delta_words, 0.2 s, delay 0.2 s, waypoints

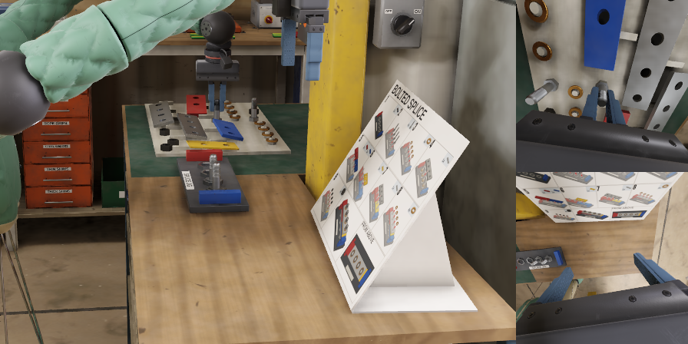R 73 249 1338, 0 100 0, 28 0 -96, 110. L -93 530 2214, 0 100 0, -100 0 -8, 15. Camera 581, 1 30 95, 100 -3 0

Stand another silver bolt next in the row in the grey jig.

R up 1 tipaway 0 L left 1 up 14 near 1 tipaway 0 close 15
